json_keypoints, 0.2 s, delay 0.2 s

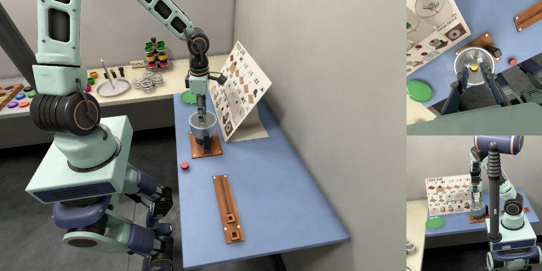R 376 195 950, 0 0 -100, -25 -97 0, 35. Base. Camera 320 -415 1435, 6 71 -70, 99 -14 -5
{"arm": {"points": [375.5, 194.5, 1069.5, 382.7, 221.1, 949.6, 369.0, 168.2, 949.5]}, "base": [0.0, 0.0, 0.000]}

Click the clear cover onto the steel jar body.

{"arm": {"points": [375.5, 194.6, 1067.5, 384.4, 227.5, 947.6, 367.3, 161.8, 947.5]}, "base": [-0.1, 0.0, 0.000]}
